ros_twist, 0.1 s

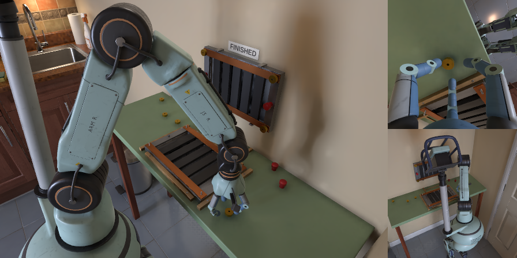R 297 -198 31, 0 -1 -100, -44 90 0, 50, tips 0 -33 146, 29 17 147, -29 16 146. Base. Camera -67 -503 677, 50 63 -59, 78 -63 -2

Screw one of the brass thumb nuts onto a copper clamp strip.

twist: {linear: {x: 0.017, y: -0.050, z: 0.032}, angular: {x: 0.00, y: 0.00, z: 0.00}}
gripper: {position: 0.050}
thumb: {thumb_x: 0.000, thumb_y: 0.000, thumb_z: 0.000}
index: {index_x: 0.000, index_y: 0.000, index_z: 0.000}
middle: {middle_x: 0.000, middle_y: 0.000, middle_z: 0.000}
cmd_vel: {linear: {x: 0.000, y: 0.000}, angular: {z: 0.00}}
